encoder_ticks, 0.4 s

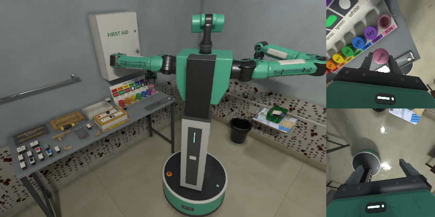R joints 105 79 -94 131 -81 97 -127, 404 -361 1076, 0 0 -100, -1 -100 0, 110. L joints 59 93 -78 117 -97 72 -140, 401 517 891, 0 -1 -100, 25 -97 1, 47. Torso joints 655. Base. Camera -1077 -101 1605, 80 28 -53, 31 -95 -3
3246,2952,983,3540,1130,3148,598,110,2719,3101,1156,3374,941,2867,453,47,655,0,0,2048

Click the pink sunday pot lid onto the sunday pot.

3246,2952,983,3539,1129,3148,598,110,2719,3021,1173,3264,942,2885,485,38,655,0,0,2048
